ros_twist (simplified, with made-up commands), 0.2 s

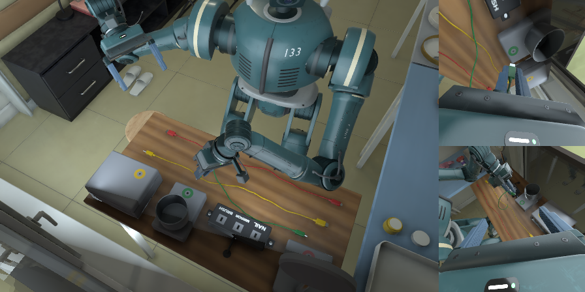R 308 -289 348, 38 66 -64, 87 -50 0, 110. L 425 -82 147, 18 -45 -88, 74 -53 42, 16. Base. Camera 797 154 936, -50 -24 -83, -38 92 -3

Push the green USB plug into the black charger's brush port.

right_twist: {linear: {x: 0.000, y: 0.000, z: 0.000}, angular: {x: 0.00, y: 0.00, z: 0.00}}
right_gripper: {position: 0.110}
left_twist: {linear: {x: 0.086, y: 0.154, z: -0.025}, angular: {x: -0.12, y: 0.96, z: 0.92}}
left_gripper: {position: 0.000}
cmd_vel: {linear: {x: 0.000, y: 0.000}, angular: {z: 0.00}}
